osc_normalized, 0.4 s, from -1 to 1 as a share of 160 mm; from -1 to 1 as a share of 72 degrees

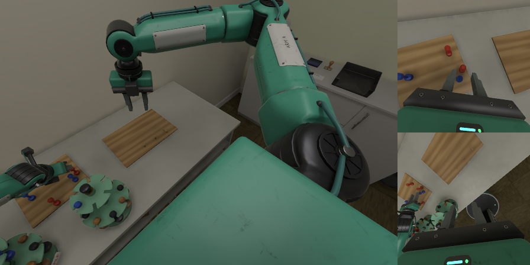R 545 -209 401, 7 8 -99, -55 -83 -11, 39. L 760 128 116, 53 -22 -82, -39 -92 0, 37. Base. Camera 111 -56 771, 44 -45 -78, -71 -70 0

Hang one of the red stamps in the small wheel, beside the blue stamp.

[0.000, 0.000, 0.000, 0.000, 0.000, 0.000, 0.29, 0.011, -0.003, -0.014, 0.000, 0.003, 0.000, 0.32, 0.000, 0.000, 0.000]
